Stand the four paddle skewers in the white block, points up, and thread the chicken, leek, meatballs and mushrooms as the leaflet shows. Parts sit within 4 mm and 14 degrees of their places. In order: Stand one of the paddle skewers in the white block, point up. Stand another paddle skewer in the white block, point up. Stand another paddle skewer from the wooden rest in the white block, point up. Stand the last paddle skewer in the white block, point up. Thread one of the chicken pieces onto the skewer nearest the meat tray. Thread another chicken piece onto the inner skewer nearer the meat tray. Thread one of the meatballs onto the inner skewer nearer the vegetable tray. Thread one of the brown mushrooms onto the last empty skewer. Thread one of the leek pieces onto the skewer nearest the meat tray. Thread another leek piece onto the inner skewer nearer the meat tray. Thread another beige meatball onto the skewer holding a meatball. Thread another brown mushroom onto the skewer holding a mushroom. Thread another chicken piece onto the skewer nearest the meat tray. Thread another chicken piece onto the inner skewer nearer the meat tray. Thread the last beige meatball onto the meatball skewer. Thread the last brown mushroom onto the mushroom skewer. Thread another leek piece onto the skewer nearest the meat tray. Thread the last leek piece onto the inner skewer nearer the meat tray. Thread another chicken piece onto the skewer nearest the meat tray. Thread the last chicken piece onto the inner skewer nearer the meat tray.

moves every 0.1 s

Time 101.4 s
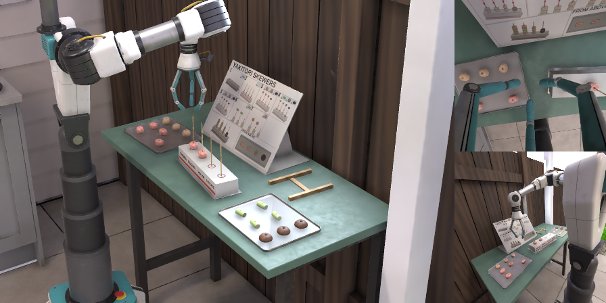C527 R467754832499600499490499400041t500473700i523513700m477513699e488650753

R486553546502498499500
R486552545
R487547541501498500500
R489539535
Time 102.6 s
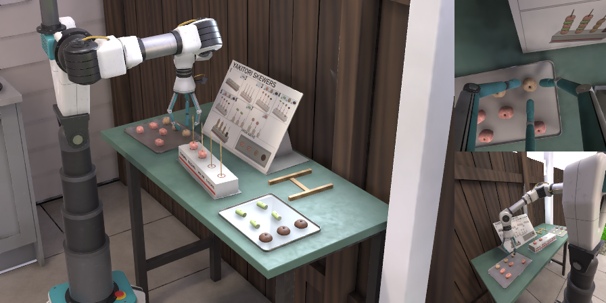C527 R461784854500600500493500400041t500473700i523513700m477513699e482672777

R499526501e497514505
R499515500e498509504
R499506501e499503501
hold
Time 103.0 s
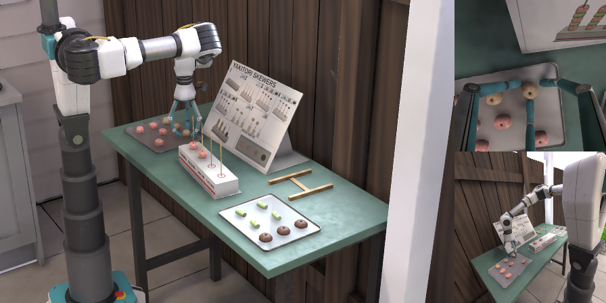C527 R461791854500600500493500400041t500473700i523513700m477513699e481676778

Rt500503500i497498500m502499500
Rt500505500i495497500m504498500
Rt500505500m504498500
Rt500505500i495497500m504498500
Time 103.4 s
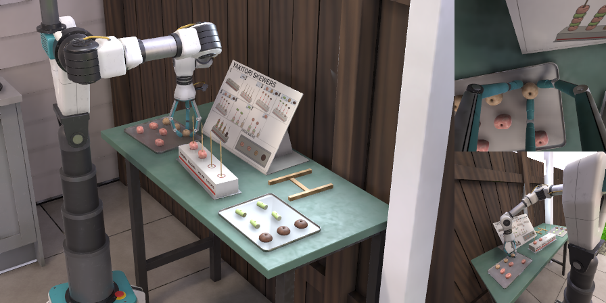C527 R461791854500600500493500400031t500478699i518510700m481511699e481676778

Rt500505500i495497500m504498500
Rt500505500i495497500m504498500
Rt500503499i496498498m503498499
Rt500506497i491495496m508495497
hold
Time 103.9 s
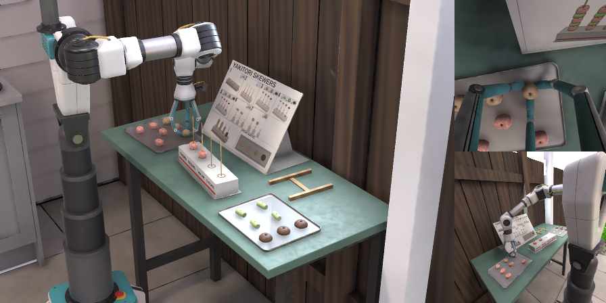C527 R461791854500600500493500400027t500480699i516510699m482511699e481676778

Rt500506498
Ri493495498
hold
hold
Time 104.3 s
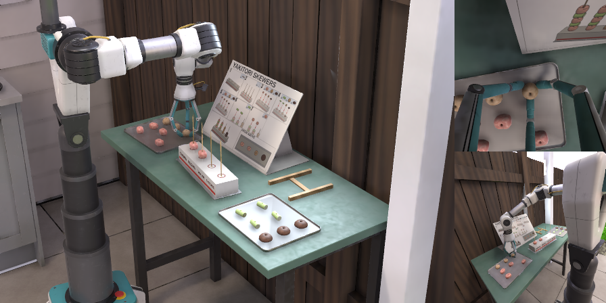C527 R461791854500600500493500400026t500481699i516509699m482511699e481676778

R498483497t500504499i493496498m506496498
R499466492t500503500i495497499m504497499
R503450480i495497498
R507444467t500504499
